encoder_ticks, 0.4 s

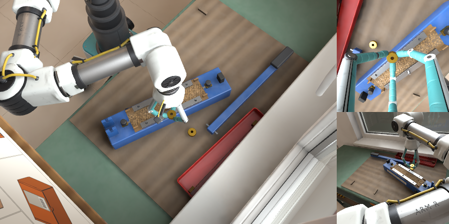R joints 106 61 -87 115 97 -98 -113, 565 -300 115, 0 0 -100, -98 22 0, 20, tips 0 -18 198, 13 8 199, -15 8 199. Torso joints 240. Base. Camera 818 -594 1136, -24 27 -93, 82 57 -5
3257,2742,1059,3353,3156,938,760,20,0,-18,198,13,8,199,-15,8,199,240,0,0,2048

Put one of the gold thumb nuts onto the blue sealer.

3236,2741,1084,3389,3157,933,343,6,0,0,193,-9,-7,189,6,-5,190,239,0,0,2048
